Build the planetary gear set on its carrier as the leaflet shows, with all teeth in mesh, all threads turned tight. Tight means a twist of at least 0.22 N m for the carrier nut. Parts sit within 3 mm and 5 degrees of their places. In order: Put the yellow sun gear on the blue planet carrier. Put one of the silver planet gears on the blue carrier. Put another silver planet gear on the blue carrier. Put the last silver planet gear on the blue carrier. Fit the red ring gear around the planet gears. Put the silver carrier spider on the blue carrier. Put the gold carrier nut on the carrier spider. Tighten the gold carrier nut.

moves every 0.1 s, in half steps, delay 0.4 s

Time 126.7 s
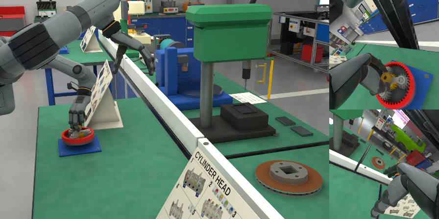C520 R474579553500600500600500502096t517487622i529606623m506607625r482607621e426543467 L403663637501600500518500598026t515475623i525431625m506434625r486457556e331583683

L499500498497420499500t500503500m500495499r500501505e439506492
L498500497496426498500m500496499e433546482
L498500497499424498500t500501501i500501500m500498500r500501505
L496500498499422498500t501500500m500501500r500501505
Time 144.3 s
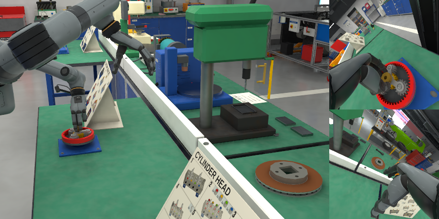C520 R474579553500600500600500502096t517487622i529606623m506607625r482607621e426543467 L403664637503600499486502599026t517474623i526431625m506433624r487458557e319590682

L497500502498396501500t500503500m500496500
L499498498497406499500t500502500e422518479
L502498496497410499500e420556464
L501498497497410499500r500500502
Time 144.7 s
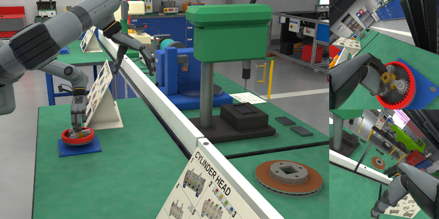C520 R475579553500600500600500502096t517487622i529606623m506607625r482607621e426543467 L403664637502600499486501599030t516477624i526429625m506432624r487459557e317590682

L499498498499408498500t501501500m500499500r500501505e441590440
L500498500499402498500i500501500r500500507
L502498503500394500500t501499500i500502500m500500501r500501508
L502498503500388500500t500495500i499505500m500504501r500500505
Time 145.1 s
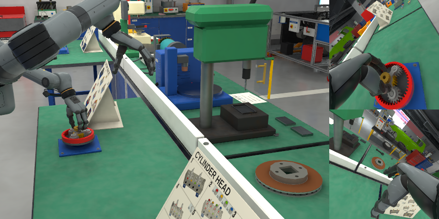C520 R474579553500600500600500502096t517487622i529606623m506607625r482607621e426543468 L402665638500600499417501556036t516479624i526426625m506428624r487459557e300593678

L502498503500390500500i499505500
L501496502502454499500t500496500i499506500m500506500
L500498500503544498500t500500499i500501500m500501500e487456540
L498500501503594498500t501493499i500503499m500503499r500500499
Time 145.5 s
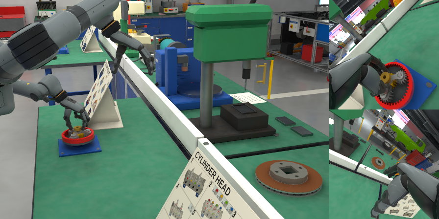C520 R474579554500600500600500502096t517487622i529606623m506607625r482607621e426544467 L402664638501600498400501496037t517480624i526426625m506427624r487459563e291614662

L498498501502608496500t501487497i500506498m500505497r500500497
L500498500501606497500t501484497i499509498m500508497
L502498499501596497500r500500497
L502496499501590497500t501486496i499510497m500509497r500500497
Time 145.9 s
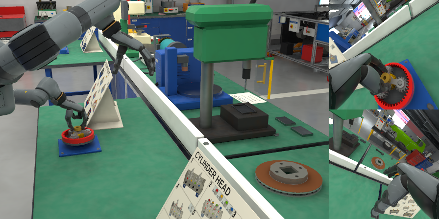C520 R474579553500600500600500502096t517487622i529606623m506607625r482607621e426543467 L402664638501600499409500459029t517476624i526430625m506431625r487460567e292623654

L501496502501588497500i499509498
L501498502501586497500r500500497e563464528
L503498501502594499500r500500497
L503496498502604499500t501488497i499508498m500507498
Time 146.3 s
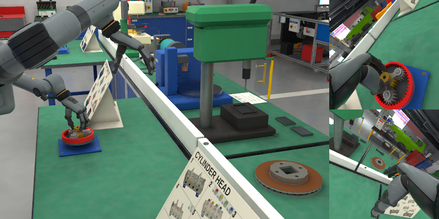C520 R474579554500600500600500502096t517487622i529606623m506607625r482607621e426543467 L402665638502600500406502535026t517473623i526431625m506432624r487460564e296599674

L502496496500610500500t500495499i500503499m500503499r500500501
L502496496500606500500t500501500i500499500m500499500
L502496496500536500500i500498500
L501498497498448501500t500501500i500498500m500498500
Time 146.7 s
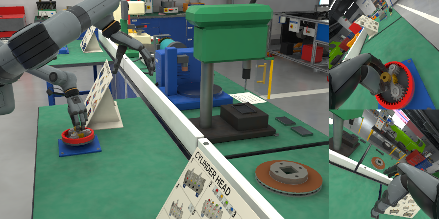C520 R474579553500600500600500502096t517487622i529606623m506607625r482607621e426543467 L402665638503600500450501587026t517473623i526431625m506432624r487460560e309590681

L495498499498402501500t500501500i500498500m500497500
L494500501498392501500t500502500i500497500m500496500
L497500499498396501500i500498500e419488490
L501500497496406500500e420530471
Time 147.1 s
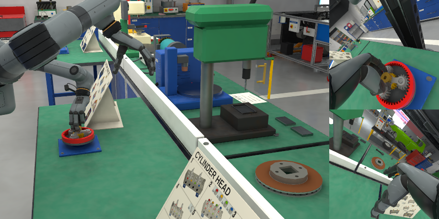C520 R474579554500600500600500502096t517487622i529606623m506607625r482607621e426543467 L403664637503600498511502599029t517476623i526430625m506432624r487460561e323594681

L502498496497408499500r500500501e422562455
L501500497498406501500t500501500r500500503
L499498498499404498500r500500504
L500498500500396500500t500501500r500500504
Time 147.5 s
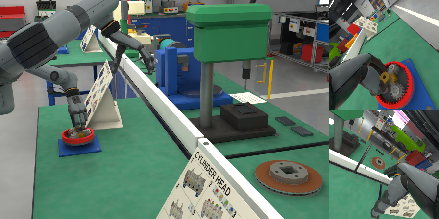C520 R474579554500600500600500503096t517487622i529606623m506607625r482607621e426543467 L402665638501600500437501577035t517478623i526427625m506427625r487460561e306590680

L501498502500390500500t500497500i500503500m500503500r500500503
L502498503500388500500t500496500i500505500m500505500r500500502
L502500503501398502500
L501500502501440502500t500497500i500502500m500505500
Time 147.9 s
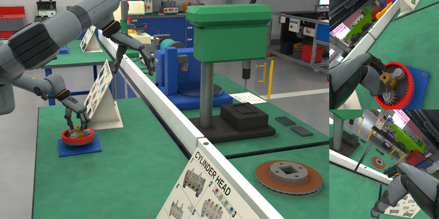C520 R474579553500600500600500502096t517487622i529606623m506607625r482607621e426543467 L402665638501600498404501527035t517478623i526427625m506427625r487460563e292606669

L500500500502478499500m500501500
Lt501491498i500504499m500503499r500500498
Lt502485497i499507499m500505498r500500497
Lt501492498i500504499m500502499
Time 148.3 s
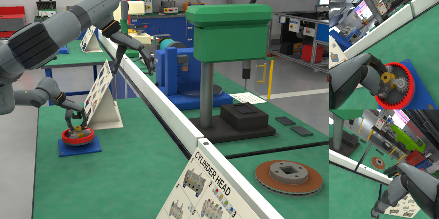C520 R474579553500600500600500502096t517487622i529606623m506607625r482607621e426543467 L402664638501600498419500442030t517476623i526430625m506431625r487460566e294630646

Lt501490498i500505499m500503499r500500497
L501500502501530502500r500500497
L503500501503574501500t501488498i499507499m500505499
L502500499502602499500t502486497m500505498r500500497
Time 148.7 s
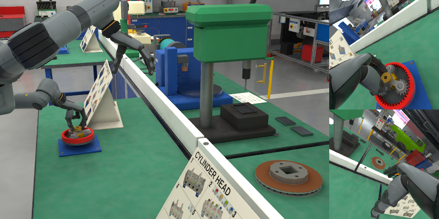C520 R474579554500600500600500502096t517487622i529606623m506607625r482607621e426543467 L402664638502600499425501434027t517475623i526431625m506433624r487460565e295632643

L501500497501610497500t502484496i499508498m500506498e489386611
L500500496501606497500t502483496i499509498r500499497
L500500496500600500500t502484496
L501500497500596500500m500507498r500499498e556402571
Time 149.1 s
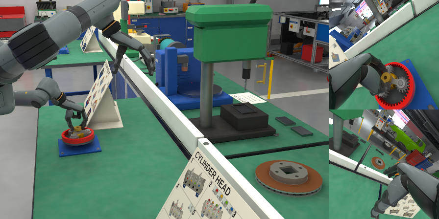C520 R474579553500600500600500502096t517487622i529606623m506607625r482607621e426543467 L402664638501600500410501456027t516475623i526431625m506434624r487460561e292626650

L499500498500594500500r500499498
L499500498502594499500
L501500497502600499500t503485496m500506498r500499499
L500500496500608500500t502489497i499506498m500504498
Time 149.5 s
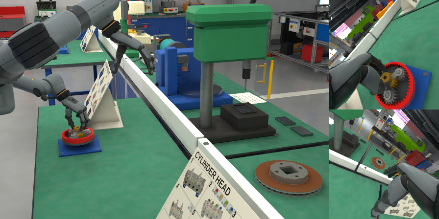C520 R474579554500600500600500502096t517487622i529606623m506607625r482607621e426543467 L402665638502600500403502525026t516474623i526431625m506433624r487459559e295601673

L500500496500610500500t500496499i500502499m500501499
L500500496500596500500t499500500i500499500m500499500r500501501
L500498496501518502500t500501500i500498500m500498500
L499498498499434503500t500501500i500498500m500498500
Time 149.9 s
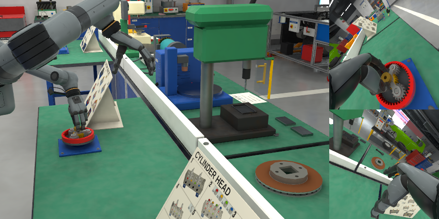C520 R474579553500600500600500502096t517487622i529606623m506607625r482607621e426544467 L403664638503600501454501589026t516474623i526431625m506434624r486458556e310592680

L494500501498396501500t500501499i500497500m500497500
L492502502498392501500t500503499i500496500m500496500
L496500500498396501500t500503500e415502483
L501500497497402499500m500497500r500500501e419530469
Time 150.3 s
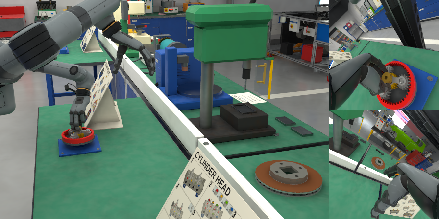C520 R475579553500600500600500502096t517487622i529606623m506607625r482607621e426544467 L403664637503600499506501600029t516477624i526430625m506433624r487458557e323596680

L502498496496404498500m500498500r500500502
L500498496497406499500t501500500r500501505e438578439
L499498498497402499500i500501500r500501505
L499498503499394498500r500501506
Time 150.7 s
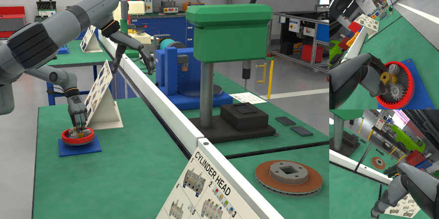C520 R474579554500600500600500503096t517487622i529606623m506607625r482607621e426544467 L402665638501600500434500575036t516479623i526426625m506428624r487458557e305593679

L499498503500390500500t500496500i500505500m500504500r500500505
L502498503500386500500e523608391
L501498502502428499500i500505500m500504500r500500502
L500498500503516498500t500497500i500505500m500505500
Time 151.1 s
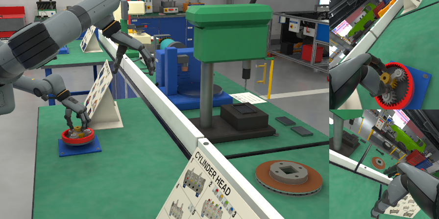C520 R474579553500600500600500502096t517487622i529606623m506607625r482607621e426543467 L402665637500600499402501522038t516480623i526425625m506427624r487459561e292609666

L498500501503584498500i500501500m500501500
L498500504502606499500t501491499i500503499m500503499r500500498
L498498501502606499500t501486497i500506498m500505498r500500497
L502498499501602497500t501486497i499508498m500506498
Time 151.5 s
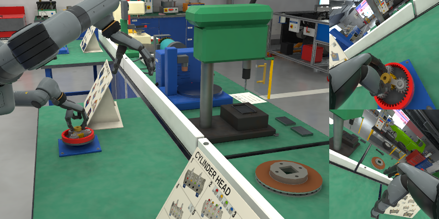C520 R474579553500600500600500502096t517487622i529606623m506607625r482607621e426543467 L402664638502600498417500445031t516478623i526430625m506430624r487460566e293629647

L502498499501596497500t501485496i499511498m500509497r500500497
L503498501502594499500i499510498r500500497
L501498502502594499500i499509498e567460535
L501498502500600500500m500507498r500500497
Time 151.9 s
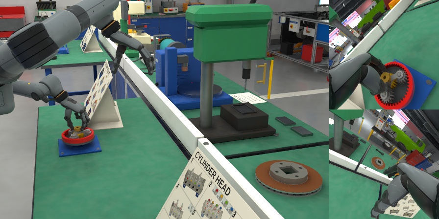C520 R474579554500600500600500502096t517487622i529606623m506607625r482607621e426543467 L402665638501600500401501513027t517474623i526431624m506431624r487460565e292610666

L502498499500606500500t501487497i499507498m500506498
L503498498501608497500t500494499i500503499m500503499r500500499
L503496498502604499500t500501500i500499500m500500499r500500502
L502496496500536500500t500501500i500499500m500499500
